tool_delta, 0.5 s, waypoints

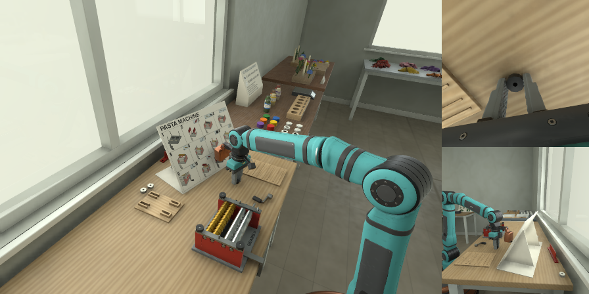R 113 724 895, 0 100 1, -69 0 -72, 24. Base. Camera 740, 3 53 85, 100 -6 0

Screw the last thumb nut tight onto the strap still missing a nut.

R523515470500500474476
